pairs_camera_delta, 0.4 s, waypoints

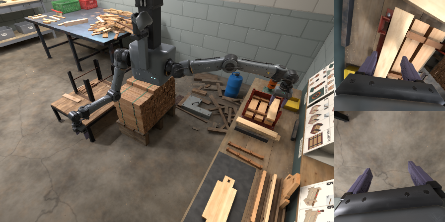R -686 196 1481, -2 75 66, 89 31 -33, 94. L 739 -48 1226, -2 75 66, -92 -28 29, 62. Base. Camera 1746, 2 -75 -66

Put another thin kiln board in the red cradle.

R: position x=+0 y=+0 z=-1 rotation rx=-0.1 ry=+0.0 rz=+0.0 | L: position x=-30 y=+16 z=-51 rotation rx=+0.5 ry=-18.2 rz=-16.2 | base forward=+0 left=+0 turn_left=+0.0
